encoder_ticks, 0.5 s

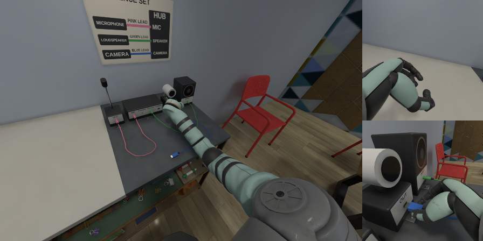R joints 47 27 -3 78 9 -94 143, 694 -402 45, 73 -3 -69, -4 -100 1, 6, tips 14 26 105, 13 51 106, 6 38 54. L joints 5 52 30 127 88 -76 88, 476 357 171, 40 -71 -58, -87 -49 -1, 13, tips 14 -21 90, 14 -58 92, 5 -37 62. Torso joints 186. Base. Head -34 32. Camera 172 -49 492, 59 -47 -66, -55 -83 11
2585,2353,2017,2933,2152,979,3676,6,14,26,105,13,51,106,6,38,54,2110,2643,2392,3492,3049,1179,3054,13,14,-21,90,14,-58,92,5,-37,62,186,0,0,2048,1663,2412

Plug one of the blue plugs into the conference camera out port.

2603,2354,2012,2901,2146,995,3676,0,14,34,102,14,43,103,6,38,54,2111,2643,2389,3490,3048,1179,3054,14,14,-21,90,14,-58,92,5,-37,62,186,0,0,2048,1665,2411
